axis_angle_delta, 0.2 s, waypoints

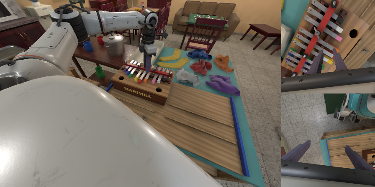R 303 -318 496, 0 0 -100, 0 100 0, 128. L 527 359 207, 1 1 -100, -52 -86 -1, 34. Base. Head 42 52. Camera 126 51 583, 46 41 -78, 67 -74 0

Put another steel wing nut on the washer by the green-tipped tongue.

right position: 0.1 0.0 0.0
left position: -4.9 0.6 -1.8; rotation: -0.03 0.03 1.00 13.0
base: 0.0 0.0 0.0
head: -0.1 0.0
